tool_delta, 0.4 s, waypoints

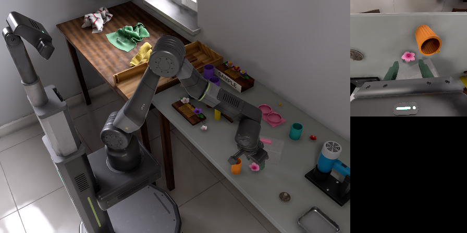R 263 1022 809, 27 94 21, -62 0 78, 55. Base. Camera 1068, -3 69 73, 100 5 0

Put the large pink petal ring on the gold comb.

R508500526501500503500 B500500500
